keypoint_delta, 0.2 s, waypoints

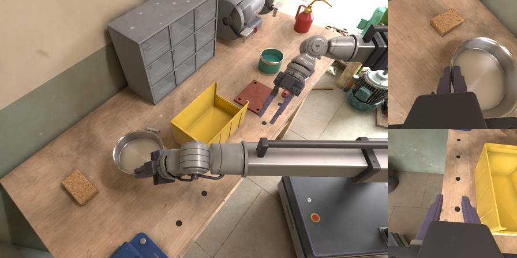R 213 600 442, -51 64 -57, -75 0 67, 32. L -173 617 265, -68 71 17, -14 -35 93, 4. Camera 744, -2 83 56, 100 3 0

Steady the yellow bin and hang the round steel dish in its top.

R489496512500501500500501500 L526492506501486529495487539
